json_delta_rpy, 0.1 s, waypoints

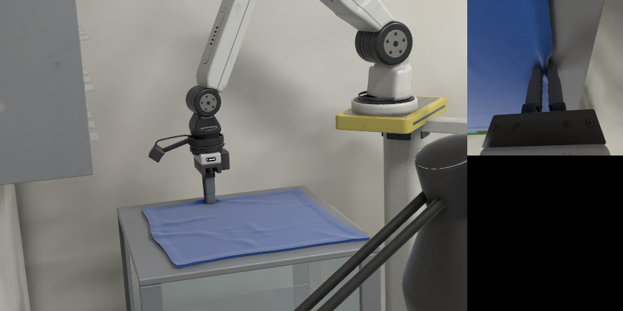R 433 -235 895, 0 0 -100, -69 -73 0, 7. Camera 1634 594 1327, -82 -52 -23, -53 85 -6

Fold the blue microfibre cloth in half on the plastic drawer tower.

{"arm": {"position": {"x": -0.8, "y": -0.1, "z": -2.7}, "rotation": {"roll": 0.1, "pitch": 0.0, "yaw": 0.4}, "grip": 0.06}}
